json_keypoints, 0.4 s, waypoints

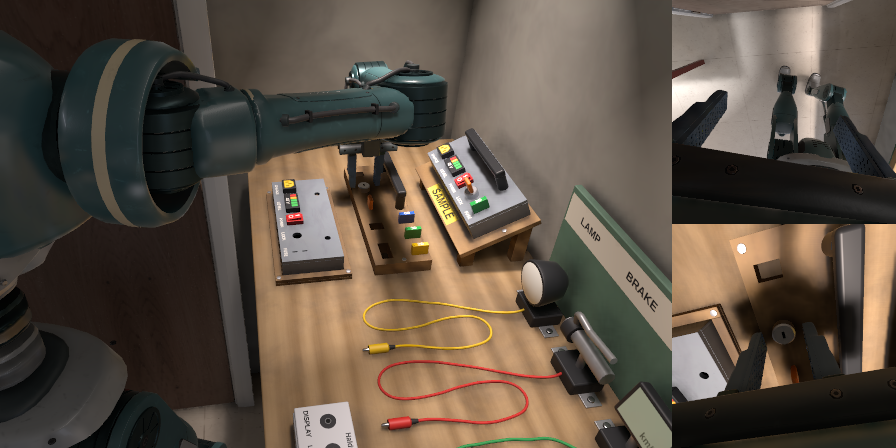R 517 -402 50, 0 -1 -100, 30 -95 1, 39. L 293 196 299, 0 0 -100, 0 -100 0, 110. Base. Camera -404 -463 650, 78 10 -61, 14 -99 2
{"right": {"points": [516.9, -400.9, 170.0, 508.4, -373.6, 49.8, 525.8, -429.6, 50.1]}, "left": {"points": [293.2, 196.5, 418.9, 293.3, 131.2, 299.1, 293.1, 261.2, 298.8]}, "base": [0.0, 0.0, 0.000]}

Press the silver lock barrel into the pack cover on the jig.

{"right": {"points": [516.2, -400.9, 157.8, 507.7, -373.6, 37.6, 525.1, -429.5, 38.0]}, "left": {"points": [293.1, 196.4, 419.0, 293.3, 131.2, 299.2, 293.1, 261.2, 298.9]}, "base": [0.1, 0.0, 0.000]}
